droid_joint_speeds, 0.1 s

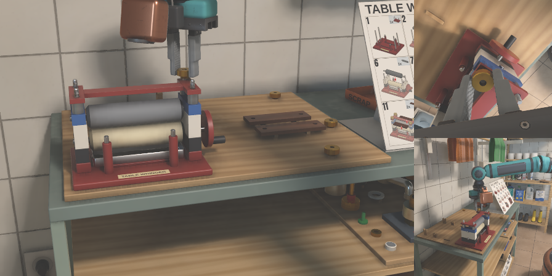R joints -23 18 80 0 82 -109, 782 306 931, 0 0 -100, -75 -66 0, 26. Camera -106 592 1149, 88 -32 -35, -35 -94 -1

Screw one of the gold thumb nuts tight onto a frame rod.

[0.00, 0.00, 0.00, 0.00, 0.01, 2.06, 0.80]
